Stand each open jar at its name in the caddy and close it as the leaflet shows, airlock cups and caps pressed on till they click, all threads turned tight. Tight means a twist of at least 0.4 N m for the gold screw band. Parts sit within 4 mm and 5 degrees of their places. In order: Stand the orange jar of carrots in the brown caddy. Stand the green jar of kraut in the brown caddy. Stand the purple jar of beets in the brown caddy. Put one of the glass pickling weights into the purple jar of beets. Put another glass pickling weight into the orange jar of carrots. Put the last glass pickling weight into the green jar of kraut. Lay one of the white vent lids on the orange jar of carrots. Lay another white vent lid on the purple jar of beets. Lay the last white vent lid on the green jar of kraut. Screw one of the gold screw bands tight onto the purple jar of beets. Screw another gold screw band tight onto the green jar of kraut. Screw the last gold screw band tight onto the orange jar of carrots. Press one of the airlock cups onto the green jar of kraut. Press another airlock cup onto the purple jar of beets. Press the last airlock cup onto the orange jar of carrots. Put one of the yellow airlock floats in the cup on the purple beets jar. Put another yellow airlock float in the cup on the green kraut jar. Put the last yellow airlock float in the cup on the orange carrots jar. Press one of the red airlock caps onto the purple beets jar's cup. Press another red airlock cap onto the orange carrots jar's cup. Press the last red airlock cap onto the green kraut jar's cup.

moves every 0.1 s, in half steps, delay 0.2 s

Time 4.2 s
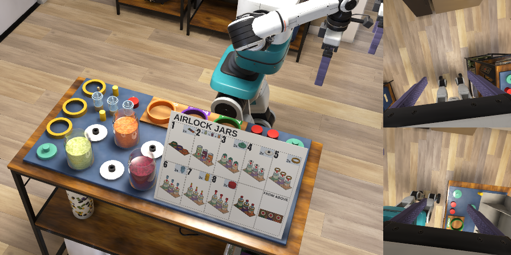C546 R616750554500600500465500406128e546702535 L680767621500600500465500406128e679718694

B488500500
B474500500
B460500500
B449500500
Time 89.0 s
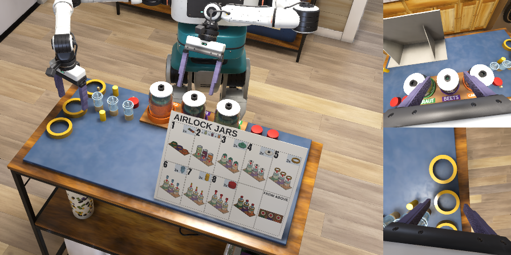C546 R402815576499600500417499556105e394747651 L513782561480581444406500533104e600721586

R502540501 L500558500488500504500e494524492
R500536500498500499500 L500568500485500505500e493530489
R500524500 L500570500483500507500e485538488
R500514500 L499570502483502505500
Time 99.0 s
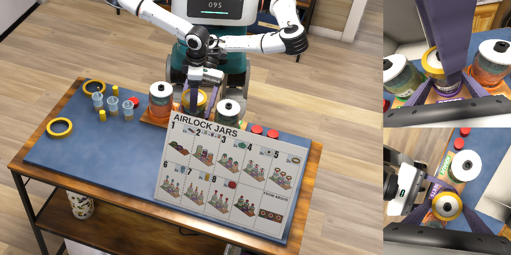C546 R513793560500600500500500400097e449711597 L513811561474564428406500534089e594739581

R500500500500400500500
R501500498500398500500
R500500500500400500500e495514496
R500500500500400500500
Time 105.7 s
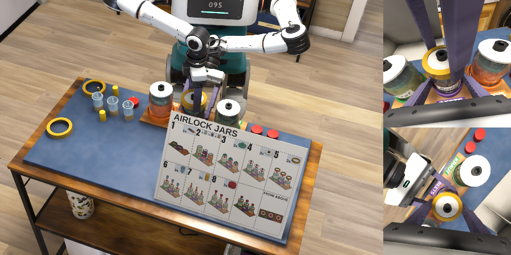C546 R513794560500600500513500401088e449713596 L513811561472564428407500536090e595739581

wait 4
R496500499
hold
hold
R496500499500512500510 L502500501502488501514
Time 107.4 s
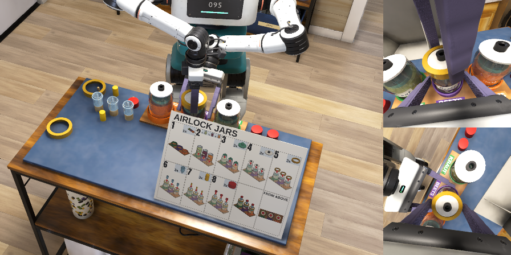C546 R513793560500600500502500400097e448712597 L513811561474564428406500534103e594739581

R477438498500486500508 L500468500508500496500
R442444496500462500500 L501444498512498496500
R411462494500442500500 L499428497517500495500e521446512
R393486492500428500500 L498422499519500494500e523442514
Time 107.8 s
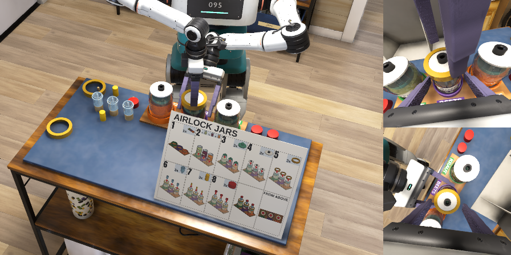C546 R511783560500600500507500400097e447709599 L514807561475567430406501534103e595736581

R384504491502424501500 L500420500517500493500e514448515
R384514493502422501500 L498422499517500493500e507454515
R384518493499422502500 L510436495515500495500
R386524492499424502500 L534458489510500497500
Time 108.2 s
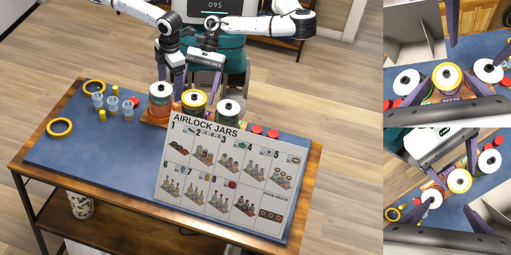C546 R485779558501600500561500420105e426715608 L513788561479577440406500534103e600722585

R387526490499424502500 L561476477
R387528490499424502500e452532540 L585482469
R388530492499424502500e459528538 L595486466
R390534493500424500500e464532536 L595492466
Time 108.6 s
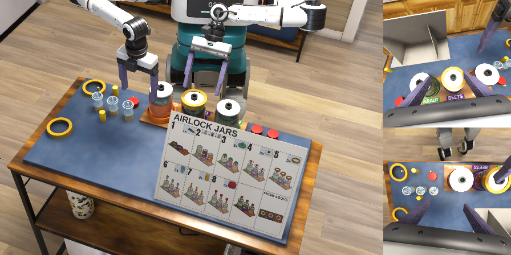C546 R459785556501600500595499468105e413724616 L523779557480581445406500534103e614721589

R388536492500424500500e470532532 L576504472
R388538492499426502500e475526527 L544518484
R388540492499426502500 L520520492
R391542491499426502500 L508514496
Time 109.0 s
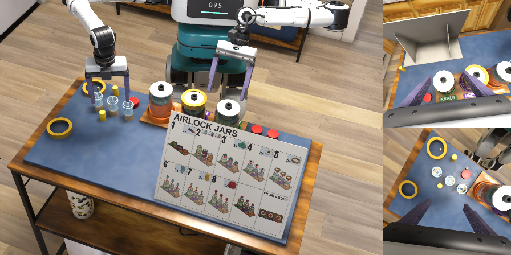C546 R438791554501600500598499518105e407729622 L540778551480581445406500534103e629724594

R393544492499428502500
R393546490499428502500
R399550492498432499500
R413550493498440499500 L498500499
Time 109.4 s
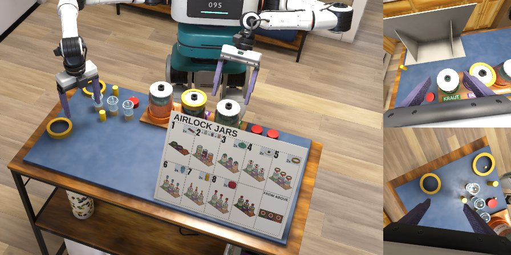C546 R413801552500600501574499567105e403735626 L543781550480581445406500534103e631726595

R436544494499456502500
R468536495499476502500
R489526496499490502500
R496514499
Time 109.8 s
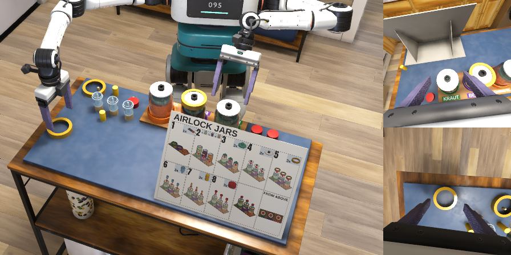C546 R393812551501600501536499593105e403741624 L543781550480581445406500534103e631726595

R501506498
hold
hold
hold
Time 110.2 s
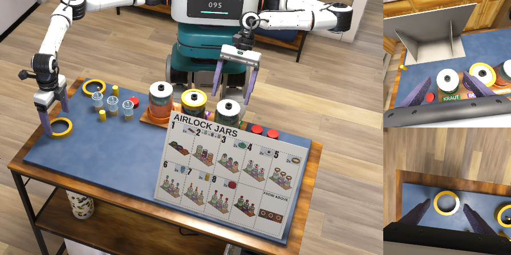C546 R393815550500600501534499594105e404741624 L543781550480581445406500533103e631726595

hold
hold
hold
R502500501
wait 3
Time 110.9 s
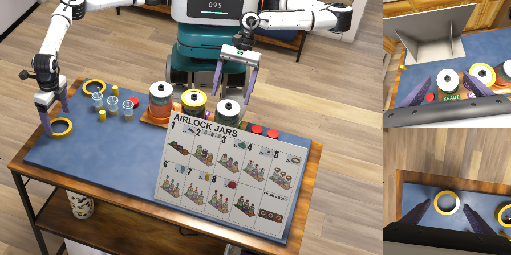C546 R393815550500600501534499594105e403741624 L543781550480581445406500533103e631726595

R500504500 L500508500498500499500
R501510498498498499500 L500520500496500501500
R503526499 L502540501492500504500
R503536499 L503558499487500506500
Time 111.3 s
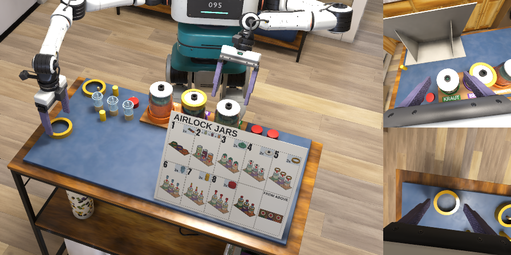C546 R393816550500600500533500594105e403742624 L543783550480580443406501533103e631727594

R502534501 L500568500483500505500e505538493
R500522500 L500570500483500507500
R500512500 L499570502483500507500
R500504500499500502470 L502566501485500505500
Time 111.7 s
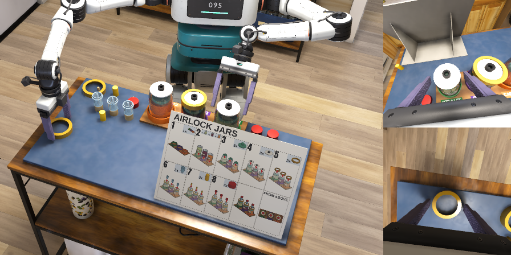C546 R393823550500600500533500594105e403744624 L543797550477572435406500533103e632736593

R500502500 L500552500488500504500
R500502500500500500500 L500538500490500503500
L499522502495500502500
L502508501
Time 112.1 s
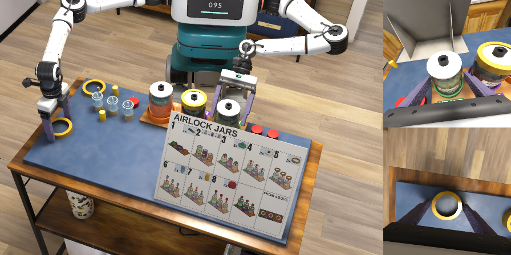C546 R393824550500600500533500594104e403744624 L543809550475565428406500533103e632747592

hold
L500502500
hold
L500500500500500500473
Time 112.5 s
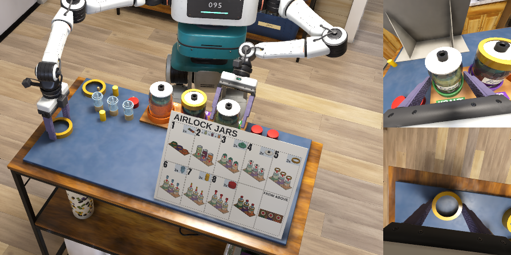C546 R393824550500600500533500594089e403744624 L543811550475564428406500533103e633749593

hold
hold
hold
hold
hold
